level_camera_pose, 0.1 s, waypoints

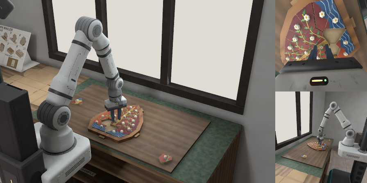R -118 1046 1557, 0 100 0, -89 0 -45, 26. Base. Camera 1849, 0 49 87, 100 0 0
R470762639500600500411500455026 B500500500

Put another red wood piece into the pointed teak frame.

R481755628
